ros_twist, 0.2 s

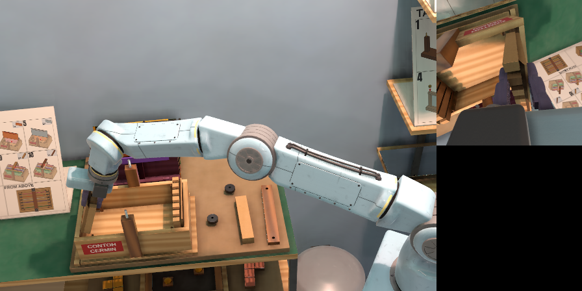R 820 170 187, 28 20 -94, 80 49 34, 23. Base. Camera 40 873 1218, 39 -64 -66, -88 -46 -7

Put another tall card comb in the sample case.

twist: {linear: {x: 0.003, y: 0.007, z: -0.038}, angular: {x: 0.01, y: 0.05, z: 0.04}}
gripper: {position: 0.000}
cmd_vel: {linear: {x: 0.000, y: 0.000}, angular: {z: 0.00}}
